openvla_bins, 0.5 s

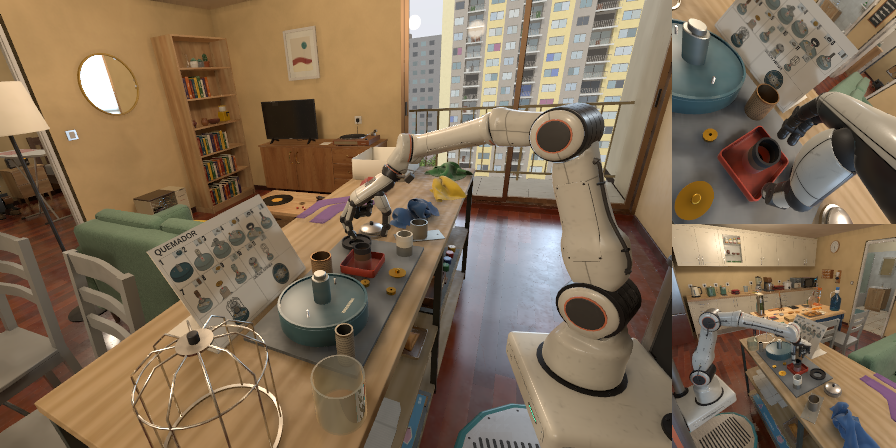R 105 27 1090, 8 91 41, -99 5 9, 76, tips 21 17 177, 33 115 178, 9 115 178, -14 57 92, -31 56 82. Camera 1426, -8 -91 -40

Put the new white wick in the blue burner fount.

203 113 158 128 128 128 144 128 128 128 128 128 128 128 128 128 128 128 128 128 128 128
